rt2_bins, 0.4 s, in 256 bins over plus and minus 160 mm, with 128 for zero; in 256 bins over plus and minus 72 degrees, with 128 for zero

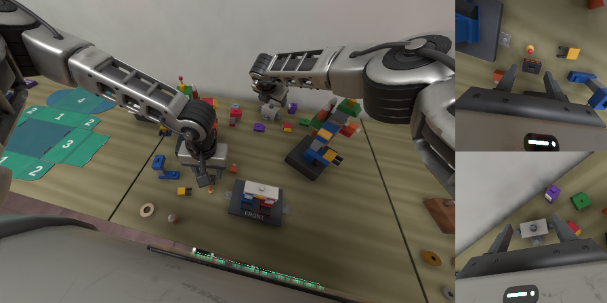R 661 -50 82, 55 -28 -79, -46 -89 0, 79. L 313 116 45, 0 0 -100, -10 99 0, 55. Base. Head 12 54. Camera 112 15 455, 58 12 -81, 21 -98 0

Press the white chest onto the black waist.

0 128 128 128 128 128 128 72 127 129 115 128 128 128 128 128 128 128 128 128
